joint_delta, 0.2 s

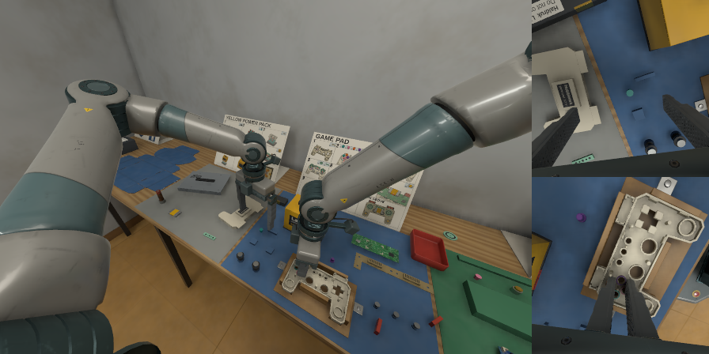R joints 126 -3 -130 119 -68 40 2, 432 41 39, 0 1 -100, -99 -10 0, 16. L joints 117 43 -123 117 102 -70 46, 535 235 80, 0 0 -100, -35 -94 0, 128. Torso joints 603. Base. Camera 138 35 545, 77 31 -56, 38 -93 0

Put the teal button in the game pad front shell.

R507509510500513512487500 L484488513499491500294466 B500500500
